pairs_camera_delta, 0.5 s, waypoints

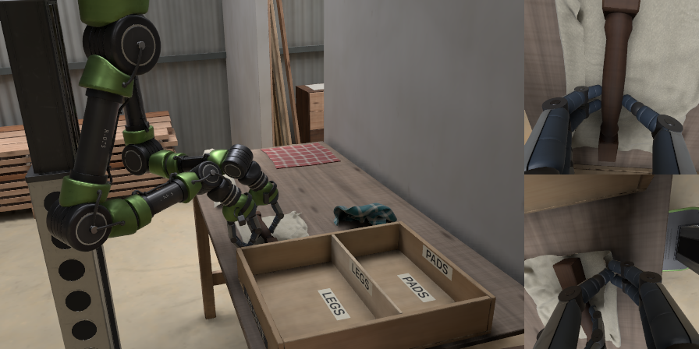R -40 195 1333, 19 91 36, -96 25 -14, 0, tips 0 -5 146, 12 4 148, -12 4 148. L 6 165 1447, 3 94 35, 97 -11 21, 25, tips 0 22 145, 12 -21 146, -12 -20 147. Base. Camera 685, -4 -94 -35

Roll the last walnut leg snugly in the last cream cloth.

R: position x=+0 y=+0 z=+0 thumb thumb_x=+0 thumb_y=+13 thumb_z=-6 index index_x=+0 index_y=-11 index_z=-5 middle middle_x=+0 middle_y=-11 middle_z=-5 | L: position x=+0 y=+0 z=+0 grip=+11 thumb thumb_x=+0 thumb_y=+6 thumb_z=+0 index index_x=+0 index_y=-6 index_z=+0 middle middle_x=+0 middle_y=-7 middle_z=+0 | base forward=+0 left=+0 turn_left=+0.0
